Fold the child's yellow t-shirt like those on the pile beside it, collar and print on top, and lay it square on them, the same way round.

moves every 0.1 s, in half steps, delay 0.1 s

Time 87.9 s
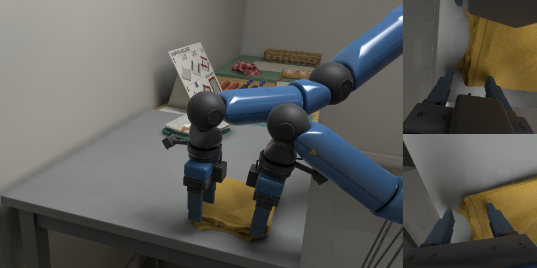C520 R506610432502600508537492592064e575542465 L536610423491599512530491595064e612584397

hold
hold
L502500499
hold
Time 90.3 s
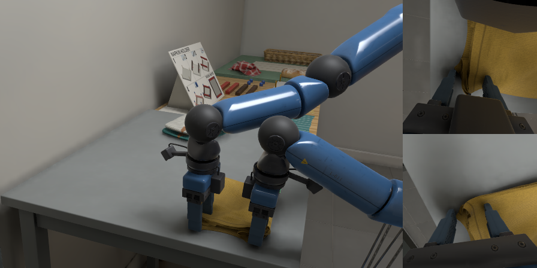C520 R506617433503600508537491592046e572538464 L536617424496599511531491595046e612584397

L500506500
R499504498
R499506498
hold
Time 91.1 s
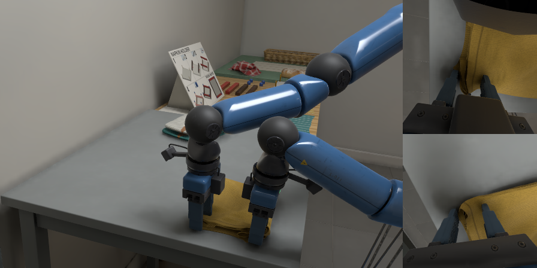C520 R506617433503600509537491592046e572537463 L536617424496599511531490594046e612584397

hold
hold
R499506498498500501490 L499506498497500499490
hold
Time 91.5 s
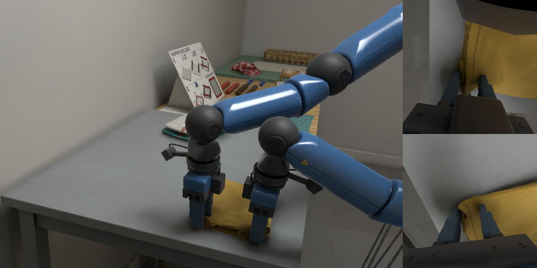C520 R506617433503600509537491592031e572537463 L536617424496599511531490595031e612584397

R499508498498500501490 L499510498498500501490
L499508498
R500508500499500498490 L501508496497500499490
hold
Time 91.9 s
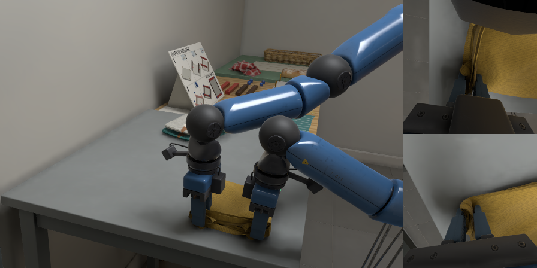C520 R506616433502600508537491592014e573538464 L536617424495599511531491595014e612584397

R500508500500500500494 L499510498497500499493
R500508500500500500494 L499508498498500501493
R501508502499500498495 L499508498500500500495
R501508502499500498495 L499508498499500498495
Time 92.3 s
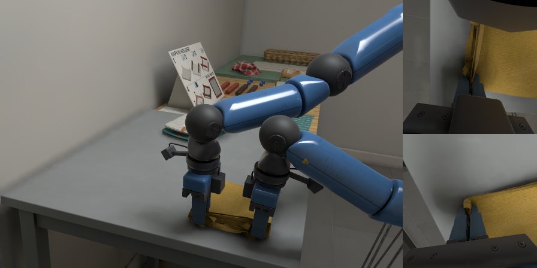C520 R506616433503600508537491592009e572537464 L536616424495599511531491595009e612584397

L499508498499500498495
hold
hold
hold
hold
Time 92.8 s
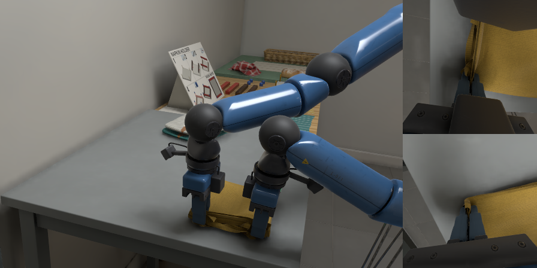C520 R506616433503600508537491592007e572537464 L536616424496599511531491595008e612584397

hold
R501502502498500501500 L500500500499500503500
R501492504499500503500 L498492501497498505500
R502484506499500504500 L499482503498498507500
R502476506497500505500 L499474504499500511500
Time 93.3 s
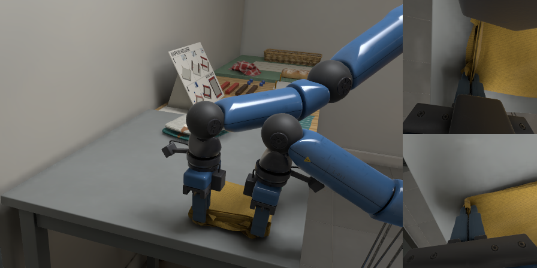C520 R506614433502600507537492592006e574541465 L536615424493599510531492595007e613584397

R502472506497500505500 L499470504498500513500
R500472506497500505500 L501470504497498511500
R499476504497500505500 L501476504499498509500
R501482502 L501482502500500506500
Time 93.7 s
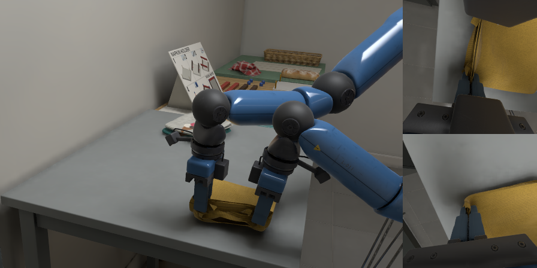C520 R506609434498600505538496593006e578548467 L536609425484598509530496595007e614584396

R501492502 L501490502
hold
hold
hold
R500498500 L500498500
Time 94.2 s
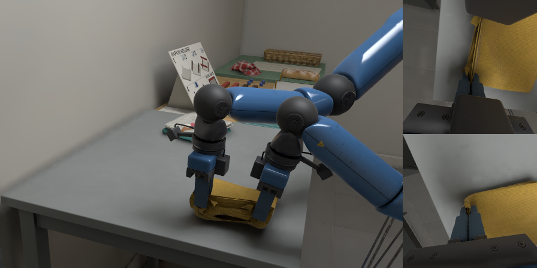C520 R506607435497600505538496593006e579549468 L536607425482598509531497595007e615584396

R500488500e503494501 L500490500e502490499
R500472500499500503500e503478501 L500474500e502474499
R500460500e503464501 L500458500e502460499
R502452499e500456500 L500450500e500456500
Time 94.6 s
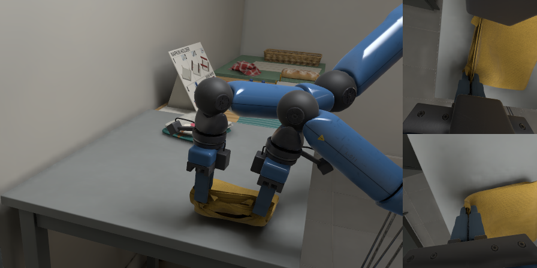C520 R506601435496600505538497593006e579545468 L536601425482598509531497595007e615579396

R502452499e499456498 L502452499e500456500
R500458500e499456498 L500458500e502458499
R500472500e497462499 L500470500e506462498
R500488500
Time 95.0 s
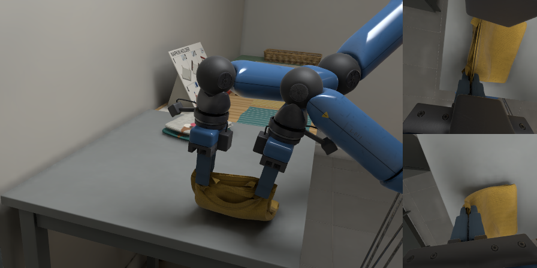C520 R506593435496600505538497593006e579537468 L536592425482598509531497595007e614571396

hold
hold
hold
hold
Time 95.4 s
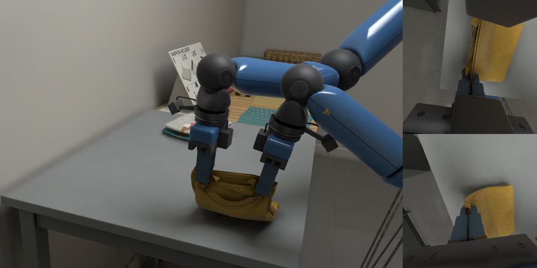C520 R506592435496600505538497593006e580535468 L536592425482598509531497595007e615569396

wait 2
R501490508498500501500 L502490506502500506500
R499480517497500503500 L502480514504500511500
R500474521496500506500 L502474518505500515500
R499472523494500506500 L502472520503500516500
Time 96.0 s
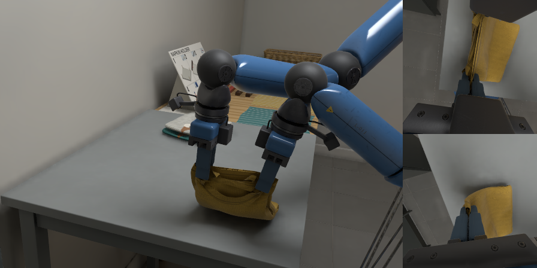C520 R506590436495600503538499593006e580537470 L536590426478597510531497595007e616569395

R498470528493502504500 L502470525502502514500
R497468528491502505500 L497468528502502514500
R495468531492502507500 L492466528503502516500
R492466534492504509500 L493464530505502515500
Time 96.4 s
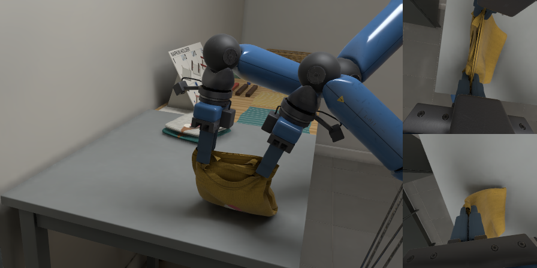C520 R506583442491600497538506592006e583541475 L536583432467594512532499595007e617569394

R490466535492504507500 L491464532504502513500
R486466536494504506500 L490464533502504512500
R485466538496504508500 L486466534501504510500
R483468539496504508500 L484468535502504506500
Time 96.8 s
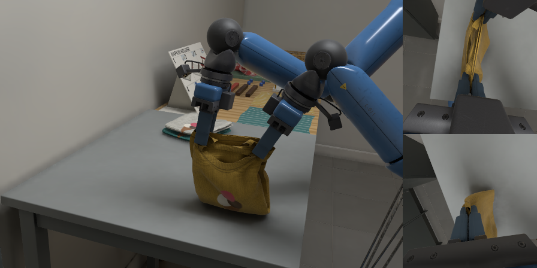C520 R504576450485599492540513591006e584544480 L534576439458589515534500594007e614569395

R477470541496506508500 L479470534501504502500
R474470542498506507500 L474470536500504500500
R468472544498508507500 L468470538500506500500
R462472546498508507500 L462470539500506500500
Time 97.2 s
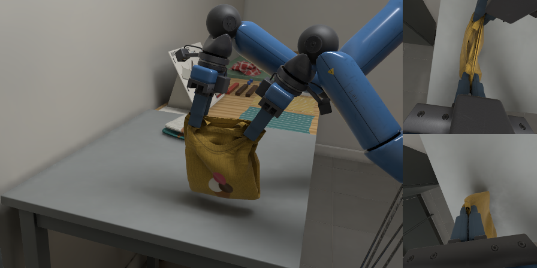C520 R499569458479597490543518589006e582544484 L529569447456588517536500593007e605569401

R458474547498508507500 L460474538502506499500
R457478543500508506500 L457476537502506499500
R457482541500508506500 L454480534501506502500
R456484539500508506500 L455484531501506502500
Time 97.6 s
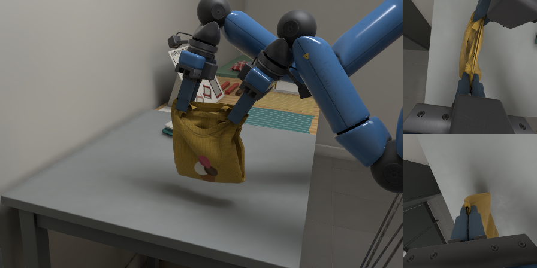C520 R491563468474596490547521586006e577540488 L520563455457588519541500591007e592566410

R457488535502508506500 L457488531500506500500
R460492534503506503500 L457492529499504498500
R460494532503506503500 L458494526499504498500
R459494530503506503500 L459494524499504498500
